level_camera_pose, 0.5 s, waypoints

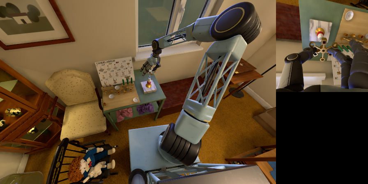R 133 676 750, -10 99 4, -93 -8 -35, 33, tips 0 -30 176, 30 95 176, 0 27 178, -30 95 177. Base. Head -7 54. Camera 1740, 0 81 58, 100 0 0
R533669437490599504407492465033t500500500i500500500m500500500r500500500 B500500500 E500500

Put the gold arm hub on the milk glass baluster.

R534677438489599503407491465018t500508498i500501500m500490497
